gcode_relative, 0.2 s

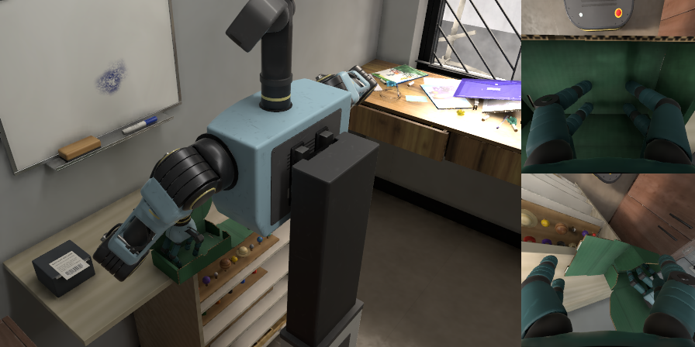R 294 -171 909, 21 60 -77, -53 73 42, 112, tips 19 -74 126, 19 74 127, -19 74 126, -19 -73 127. L 358 44 868, 4 0 -100, 5 100 0, 44, tips 19 31 131, 19 -29 130, -19 -30 131, -19 30 131. Base. Camera -526 713 1865, 55 -63 -55, -76 -65 0

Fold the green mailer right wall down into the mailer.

T1 G91 G1 X-8.4 Y-6.3 Z-1.3 A-0.6 B4.1 C-6.8 S111.7
T2 G91 G1 X0.0 Y0.0 Z0.0 A0.0 B0.0 C0.0 S46.6
T2 M100 (index) 0.0 -1.0 1.0
